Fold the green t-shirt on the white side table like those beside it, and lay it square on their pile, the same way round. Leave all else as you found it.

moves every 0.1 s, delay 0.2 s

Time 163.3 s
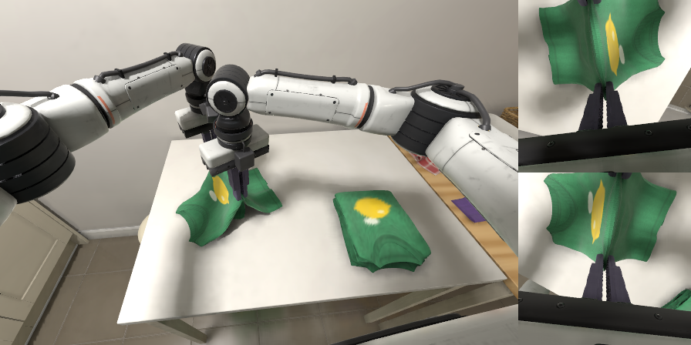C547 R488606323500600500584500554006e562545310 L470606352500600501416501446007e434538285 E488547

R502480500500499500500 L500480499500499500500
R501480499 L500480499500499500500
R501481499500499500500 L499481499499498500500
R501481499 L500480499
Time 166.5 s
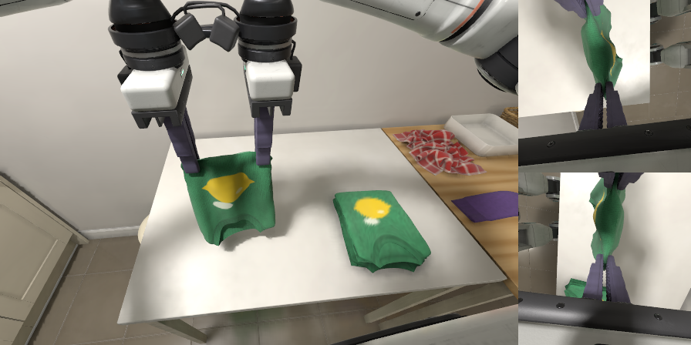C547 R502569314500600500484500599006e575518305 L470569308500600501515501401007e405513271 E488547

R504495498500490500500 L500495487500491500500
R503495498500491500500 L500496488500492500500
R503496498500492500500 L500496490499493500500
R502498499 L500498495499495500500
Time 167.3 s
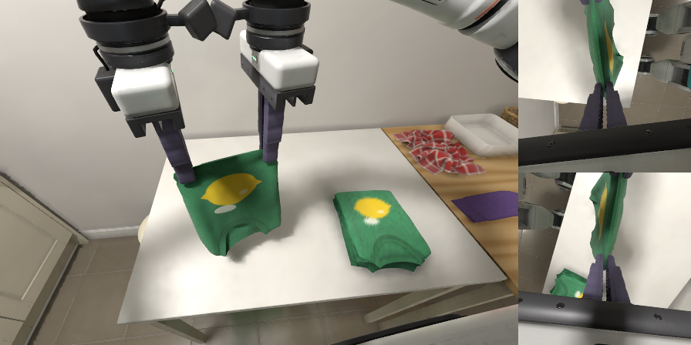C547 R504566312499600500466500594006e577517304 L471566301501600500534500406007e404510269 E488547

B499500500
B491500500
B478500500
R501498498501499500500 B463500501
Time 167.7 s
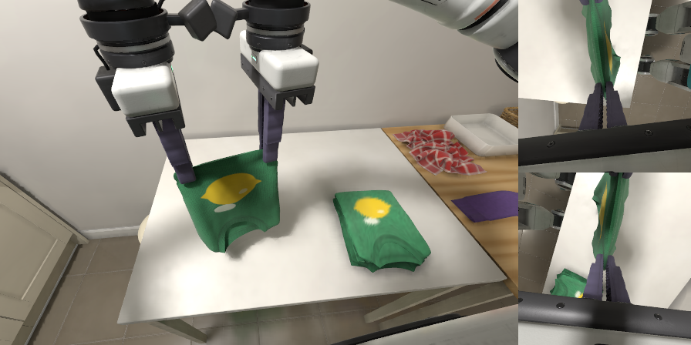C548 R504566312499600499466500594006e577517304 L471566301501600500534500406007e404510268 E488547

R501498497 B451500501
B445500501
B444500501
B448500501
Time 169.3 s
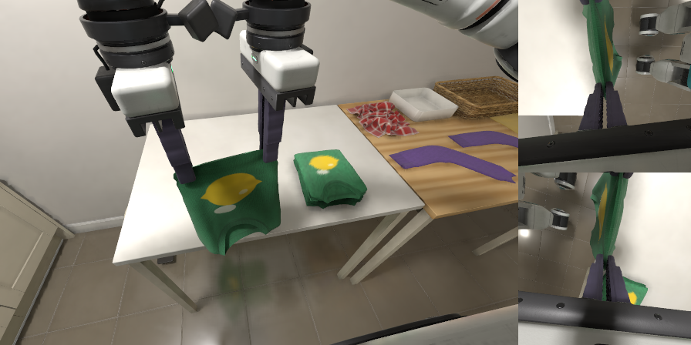C548 R504566312499600500466500594006e577517304 L471566301501600500534500406007e404510269 E488547

B500500435
L500500500500501500500 B500500431
R501500499 B500500426
R501500499500501500500 B500500423
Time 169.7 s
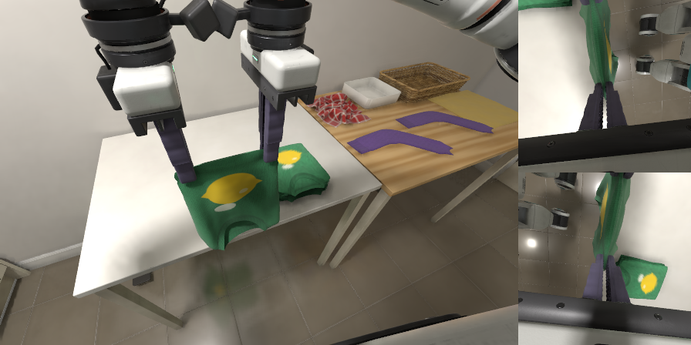C548 R504566312499600500465500594006e577517304 L471566301500600500533500406007e404510269 E488547

B500500420
B500500419
L500500500 B500500418
R501499500 B500500418
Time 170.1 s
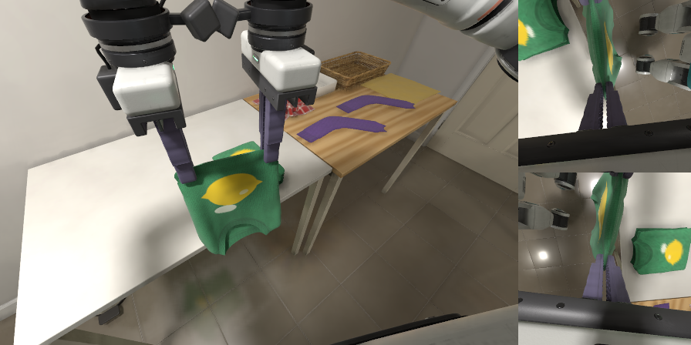C548 R504566312499600500466500594006e577517304 L471566301500600500533500406007e404510269 E488547

B500500418
B500500420
R500500500 B500500423
B500500426
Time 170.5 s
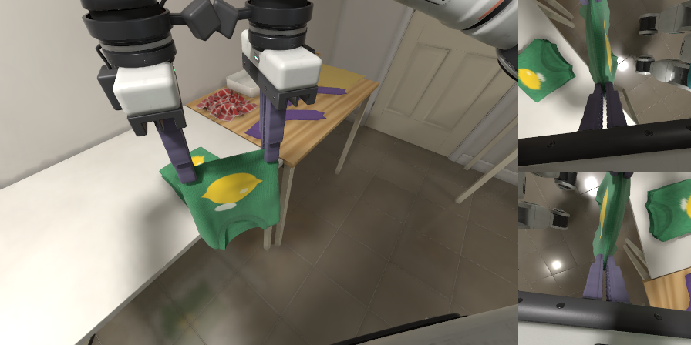C548 R504566312499600500466500594006e577517304 L471566301500600500533500406007e404510269 E488547

B500500429
B500500434
B500500440
L499500500 B500500446
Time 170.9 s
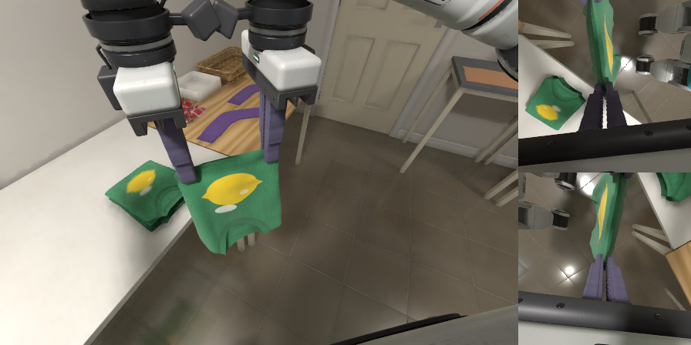C548 R504566312499600500466500594006e577517304 L471566301500600500533500406007e404510269 E488547

R499500500 B500500452
B500500458
L499500499 B500500466
B500500474
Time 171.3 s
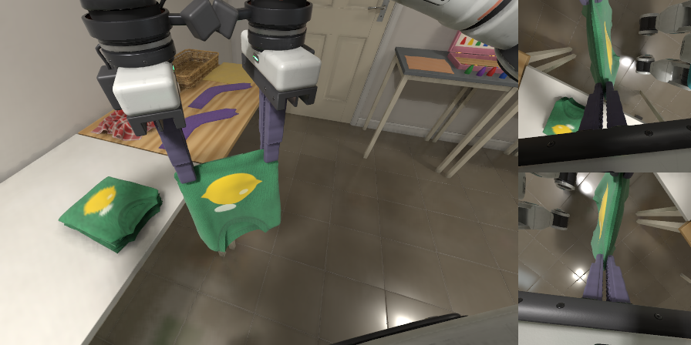C548 R504566312499600500466500594006e577517304 L471566301500600500533500406007e404510269 E488547

B500500482
R499500500500500499500 L499500500500499500500 B500500490
B503500497
B511500500
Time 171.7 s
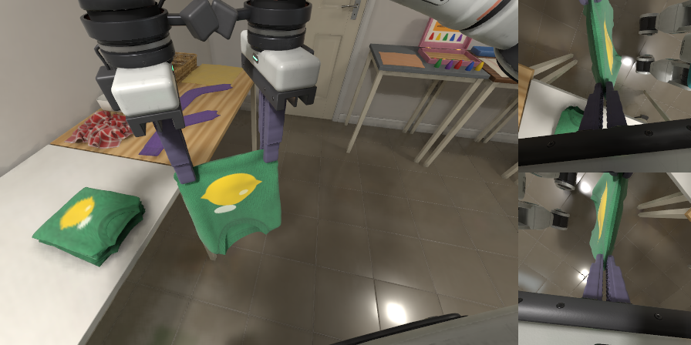C547 R504566312499600500466500594006e576517304 L471566301500600500534500406007e404510269 E488547

B523500500
B536500499
B547500499
B555500499
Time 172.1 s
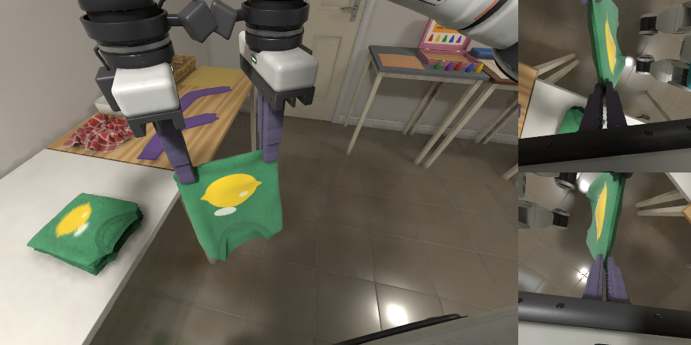C547 R504566313500600500466499594006e576517305 L471566301500600500534500406007e403510269 E488547

B560500499
B563500499
B563500499
B559500499
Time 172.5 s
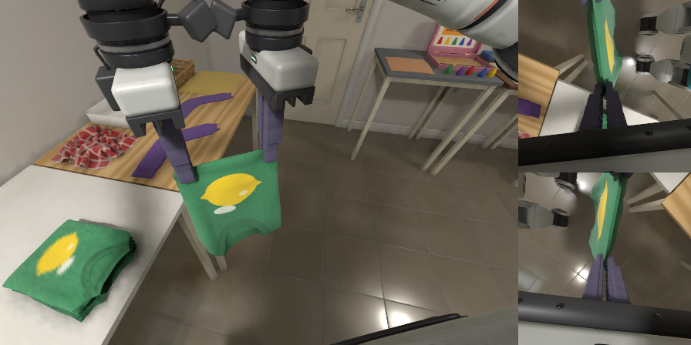C547 R504566312500600500466500594006e576517305 L471566301500600500534500406007e404510269 E488547

B552500500
B543500500
B533500499
B521500499
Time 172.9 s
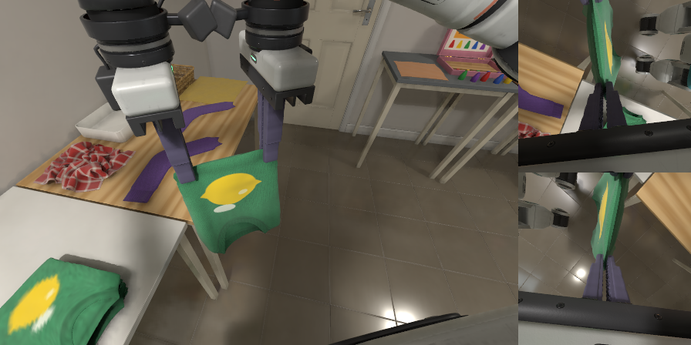C548 R504566312500600500466500594006e576517304 L471566301500600500534499406007e404510269 E488547

B508500501
B501500505
B499500513
B500500523
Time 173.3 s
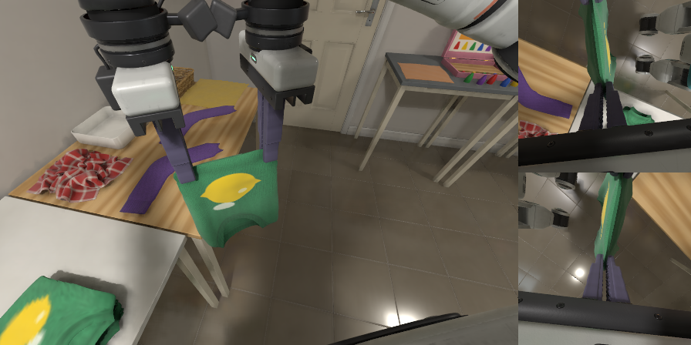C548 R504566312500600500466500594006e576517305 L471566301500600500534500406007e404510269 E488547

R499500501 B500500533
B500500542
L499500499 B500500550
B501500557
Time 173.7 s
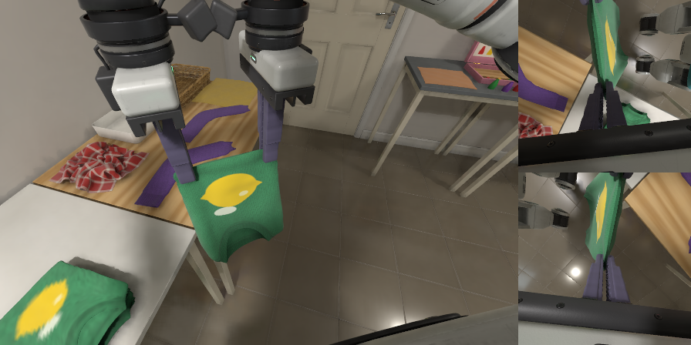C548 R504566312500600500466500594006e576517304 L471566301500600500534500406007e404510269 E488547

L499500500 B501500564
R499500500 B500500569
B500500573
L499499499 B500500577
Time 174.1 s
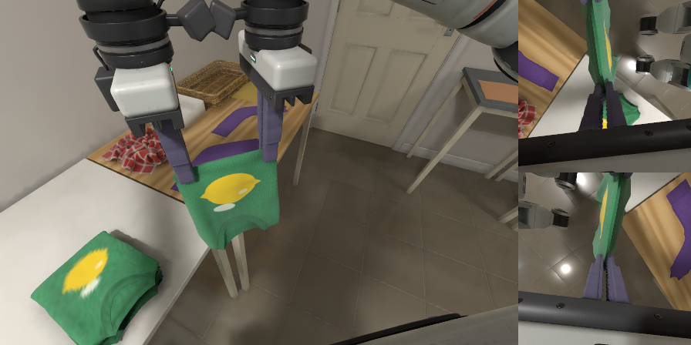C548 R503566312500600500466500594006e576517304 L470566301500600500534500406007e403510269 E488547

B500500580
B500500580
R500500500 B500500580
B500500579
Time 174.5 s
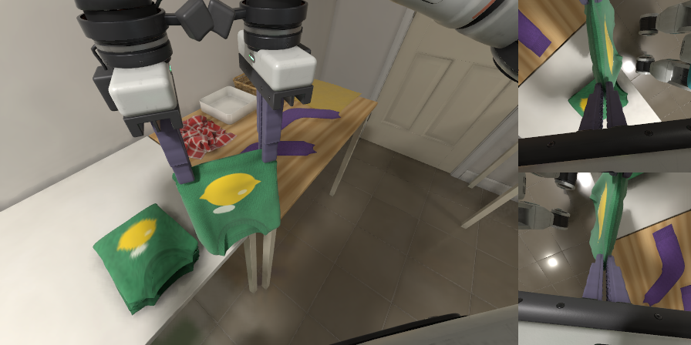C548 R503566312500600500466500594006e576517305 L470566301501600500534500406007e403510269 E488547

B500500576
B500500572
B500500567
B500500562
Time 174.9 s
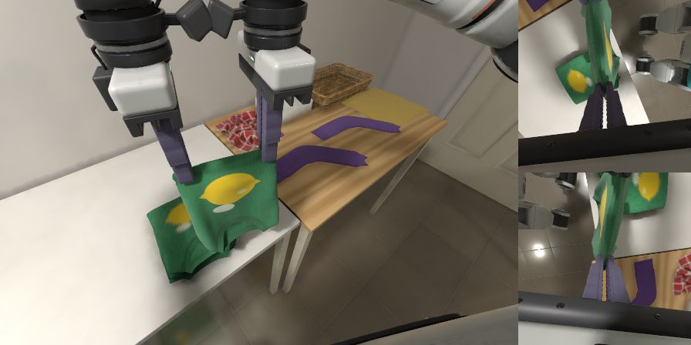C548 R503566312500600500466500594006e576517305 L470566301501600500534500406007e403510269 E488547

B500500555
B500500547
R501500500 L501500500 B500500539
B500500530
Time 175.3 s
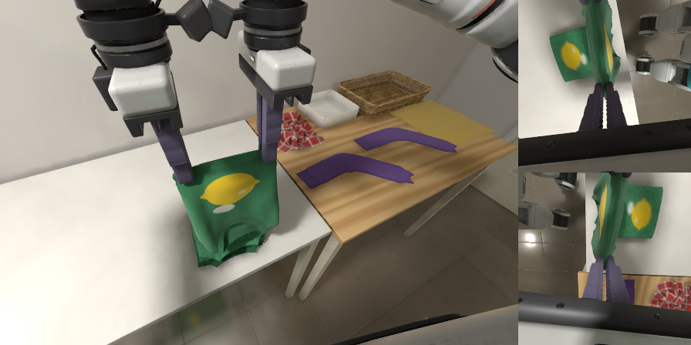C547 R503566312500600500466500594006e576517305 L470566301501600500534500406007e403510269 E488547

R501500500 B500500520
B500500511
R501500500 L501500500
hold
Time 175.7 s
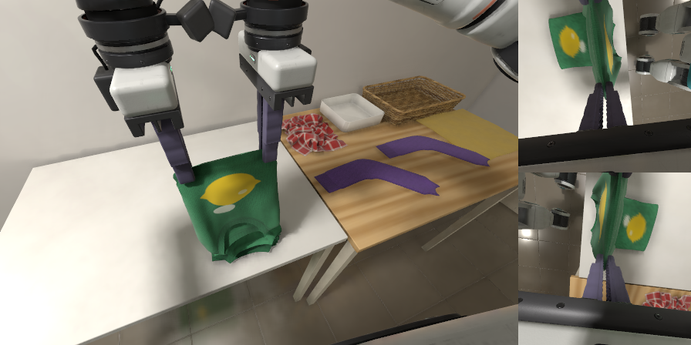C547 R504566312500600500466500594006e576517305 L471566301501600500534500406006e403510269 E488547

R501500500
hold
hold
hold
E505508
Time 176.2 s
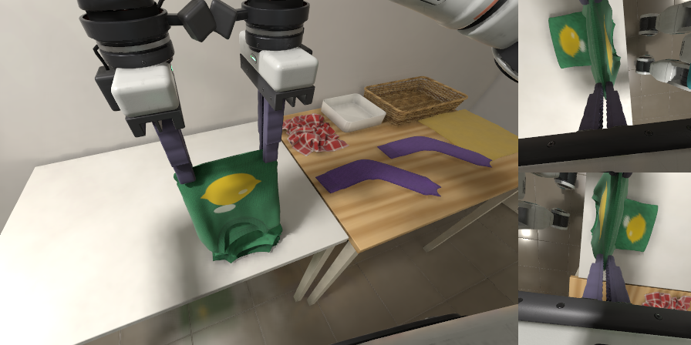C547 R504566312500600500466500594006e576517305 L471566301500600500534500406006e404510269 E488547

E517526
E528543
E529545
hold
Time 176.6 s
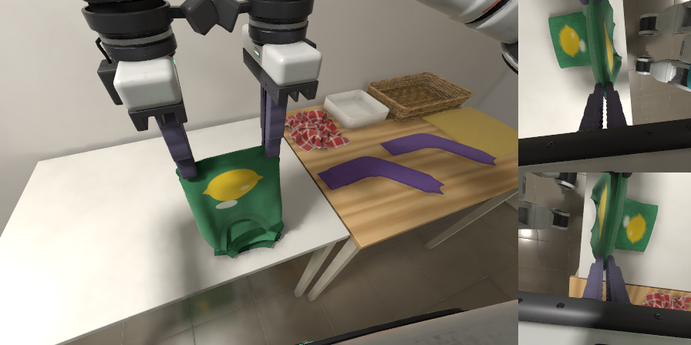C551 R507564313500600500470500595006e579516302 L474564302500600500530500405006e405509273 E490550

hold
hold
hold
hold
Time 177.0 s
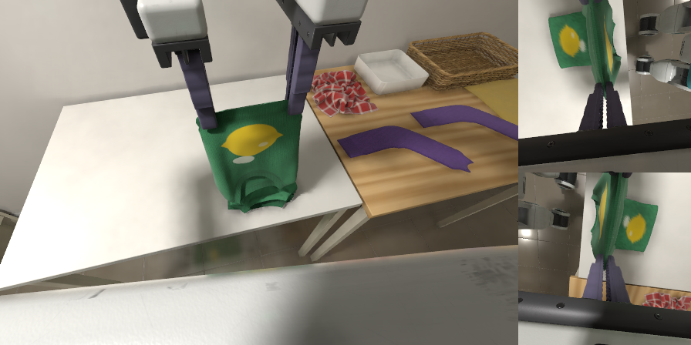C558 R514561313500600500478500598006e585512297 L480561306500600500522500402006e410506282 E495558

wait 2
R501501495500501500500 L502501496500501500500
R502502490500502500500 L503502492500502500500
R503502488 L504502489
R504503488 L504503488
